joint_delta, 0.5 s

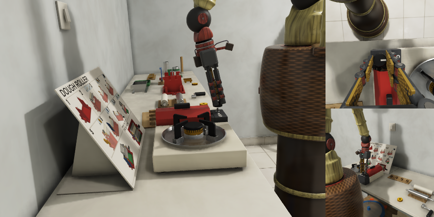R joints -45 13 48 97 7 34 14, 311 307 130, -19 -9 -98, -43 91 0, 32. Torso joints 342. Base. Camera 58 1249 371, 43 -86 -27, -90 -43 -7

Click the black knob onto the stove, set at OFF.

R500520504487498495502468 B500500500
